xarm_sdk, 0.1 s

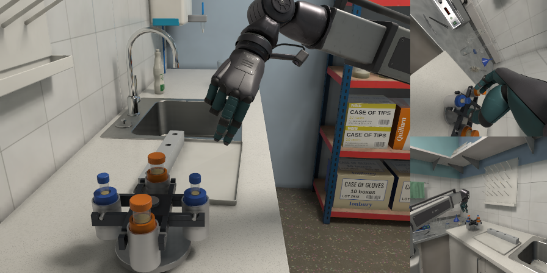R 665 230 248, 35 -9 -93, 20 98 -2, 46, tips 15 17 122, 24 78 123, 6 78 123, -8 31 78, -18 32 70. Base. Camera 691 819 465, 2 -93 -37, -100 -2 0
arm.set_servo_cartesian([665.0, 230.3, 247.7, -178.9, 21.3, 169.0])
arm.set_gripper_position(420)
arm.move_thumb(14.9, 16.8, 122.1)
arm.move_index(23.7, 77.8, 123.0)
arm.move_middle(6.5, 77.9, 123.1)
arm.move_ring(-8.3, 31.0, 78.1)
arm.move_little(-18.2, 32.4, 70.2)
base.move(0.0, 0.0, 0.0)

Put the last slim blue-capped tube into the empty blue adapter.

finish()
